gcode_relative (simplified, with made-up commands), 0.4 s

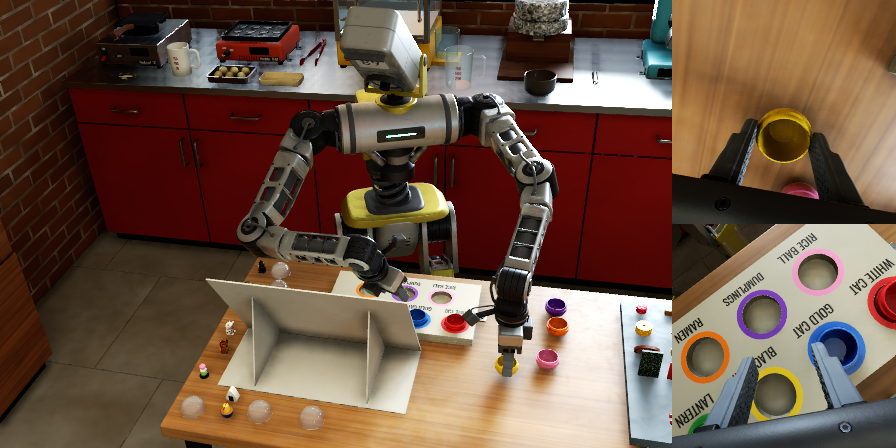R 375 -66 923, -36 38 -85, 72 70 1, 50. L 595 142 878, 0 0 -100, -97 26 0, 48. Base. Camera 1750 -257 2034, -83 4 -55, 9 99 -7

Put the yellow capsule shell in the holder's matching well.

T1 G91 G1 X-57.6 Y-71.4 Z1.5 A-0.1 B0.1 C11.4 S44.3
T2 G91 G1 X-41.6 Y-48.5 Z34.2 A0.0 B0.0 C0.0 S38.6
